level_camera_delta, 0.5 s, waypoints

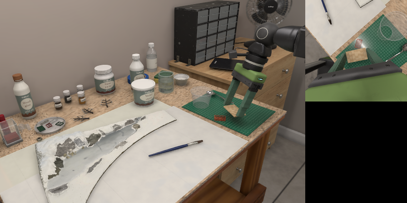R 269 429 741, -30 95 -8, -25 0 97, 74. Camera 482, -1 47 88, 100 3 0

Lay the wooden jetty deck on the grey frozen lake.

R303499434501555501494
